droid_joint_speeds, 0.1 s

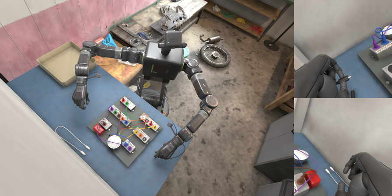R joints 118 87 -90 103 89 -48 19, 539 -435 189, 37 21 -90, 93 0 38, 11, tips 17 28 106, 18 66 108, 6 43 74, -10 40 66, -21 39 59. L joints 96 27 -84 64 96 -36 0, 716 48 73, 17 -35 -92, -78 53 -34, 1, tips 18 -35 106, 19 -57 108, 6 -45 63, -10 -42 56, -22 -42 51. Torso joints 184. Base. Camera 968 -122 1103, -53 4 -85, -13 98 13

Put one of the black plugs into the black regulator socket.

[0.00, 0.00, 0.00, 0.00, 0.00, 0.00, 0.00, 0.88, 0.000, 0.000, 0.000, 0.000, 0.000, 0.000, 0.000, 0.000, 0.000, 0.000, 0.000, 0.000, 0.000, 0.000, 0.000, -0.14, 0.01, 0.33, 0.08, 0.27, -0.03, -0.97, 1.00, 0.000, 0.000, 0.000, 0.000, 0.000, 0.000, 0.000, 0.000, 0.000, 0.000, 0.000, 0.000, 0.000, 0.000, 0.000, 0.000, 0.000, 0.000, 0.00]
